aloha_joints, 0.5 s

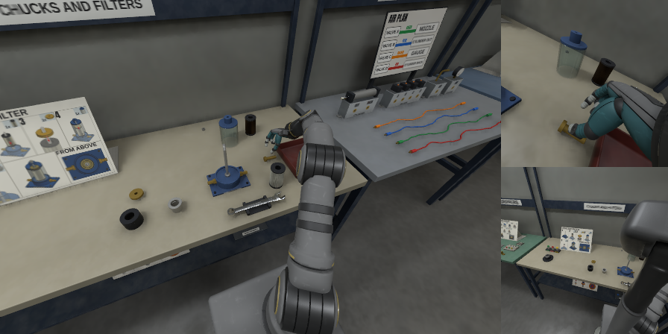R joints 33 46 -1 65 48 58 -50, 592 -184 63, -2 42 -91, 100 4 0, 21, tips 13 16 104, 13 63 106, 6 36 62. Torso joints 514. Base. Camera 15 128 608, 65 -26 -71, -37 -93 0
[0.568, 0.810, -0.014, 1.138, 0.845, 1.006, -0.873, 0.27, 0.013, 0.016, 0.104, 0.013, 0.063, 0.106, 0.006, 0.036, 0.062, 0.514, 0.000, 0.000, 0.000]

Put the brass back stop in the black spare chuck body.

[0.592, 0.831, 0.013, 1.230, 0.885, 0.919, -0.965, 0.20, 0.013, 0.019, 0.104, 0.013, 0.059, 0.106, 0.006, 0.036, 0.063, 0.514, 0.000, 0.000, 0.000]
